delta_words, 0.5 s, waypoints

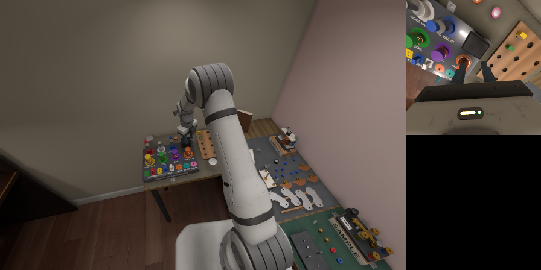R -81 688 614, 0 100 -1, 63 0 77, 37. Base. Camera 1528, 0 73 69, 100 0 0

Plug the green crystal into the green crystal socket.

R right 58 down 27 away 89 cw 32 B500500500
